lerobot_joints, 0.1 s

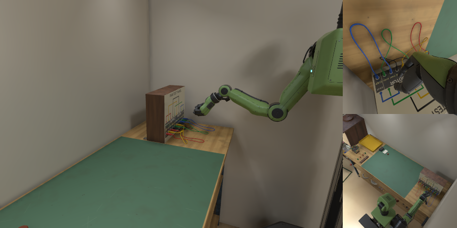R joints 23 -5 91 -65 -132, 674 -155 141, 88 -40 -26, 8 66 -74, 9, tips 15 30 124, 15 64 126, 6 44 75, -10 41 66. Torso joints 745. Base. Camera 292 1032 478, 40 -87 -28, -91 -42 1
{"j1.pos": 23.2, "j2.pos": -5.1, "j3.pos": 91.0, "j4.pos": -65.2, "j5.pos": -131.8, "grip.pos": 10, "thumb_x.pos": 14.9, "thumb_y.pos": 29.7, "thumb_z.pos": 124.0, "index_x.pos": 15.3, "index_y.pos": 64.0, "index_z.pos": 125.7, "middle_x.pos": 6.5, "middle_y.pos": 44.1, "middle_z.pos": 74.5, "ring_x.pos": -9.9, "ring_y.pos": 40.5, "ring_z.pos": 65.7, "t1.pos": 745.2, "forward.pos": 0.0, "left.pos": 0.0, "turn_left.pos": 0.0}

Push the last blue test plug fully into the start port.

{"j1.pos": 19.2, "j2.pos": -4.7, "j3.pos": 102.4, "j4.pos": -66.5, "j5.pos": -131.7, "grip.pos": 10, "thumb_x.pos": 14.8, "thumb_y.pos": 29.8, "thumb_z.pos": 124.0, "index_x.pos": 15.1, "index_y.pos": 64.3, "index_z.pos": 125.6, "middle_x.pos": 6.4, "middle_y.pos": 43.6, "middle_z.pos": 75.2, "ring_x.pos": -9.9, "ring_y.pos": 40.5, "ring_z.pos": 65.8, "t1.pos": 745.2, "forward.pos": 0.2, "left.pos": 0.0, "turn_left.pos": 0.0}
